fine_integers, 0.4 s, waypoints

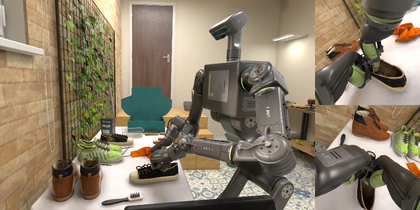R 381 0 61, 1 33 -94, 91 -40 -13, 2, tips 15 35 124, 16 60 125, 6 44 74, -10 40 66, -21 39 59. L 393 20 59, 4 -30 -95, -73 64 -23, 0, tips 17 -41 106, 19 -52 108, 7 -45 63, -10 -43 56, -22 -42 51. Base. Camera 643 811 467, -29 -95 -13, -96 29 2
38133,7,6125,-24054,-15310,-2724,228,1506,3489,12395,1592,6039,12452,634,4394,7353,-986,4026,6565,-2148,3896,5880,39298,1963,5940,12115,-27646,4535,0,1735,-4054,10582,1927,-5173,10770,675,-4481,6275,-1009,-4281,5605,-2195,-4165,5078,0,0,0

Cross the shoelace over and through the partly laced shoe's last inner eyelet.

38231,-13,6352,-24056,-15306,-2712,0,1533,4104,12244,1618,5713,12380,637,4398,6891,-997,4029,6138,-2048,3996,5579,39597,2234,5985,13743,-27537,5581,0,1834,-4989,10094,2109,-4250,10179,672,-4483,6266,-1016,-4291,5575,-2155,-4168,5083,-14,-8,2
